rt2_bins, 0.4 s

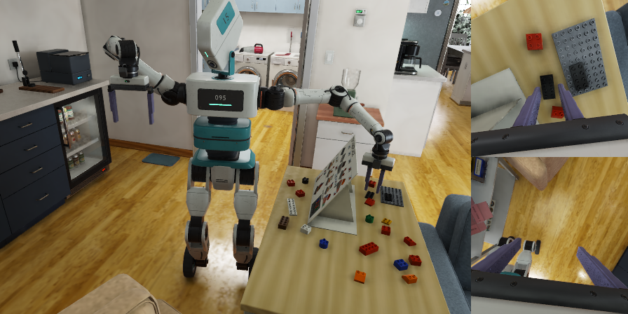R 406 -303 393, 0 0 -100, 0 -100 0, 128. L 183 720 40, 0 1 -100, 45 90 0, 40. Base. Camera 1617 174 812, -91 -6 -41, -8 100 3

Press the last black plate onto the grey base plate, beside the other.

0 128 128 128 128 128 128 0 127 126 124 128 127 126 176 128 128 128
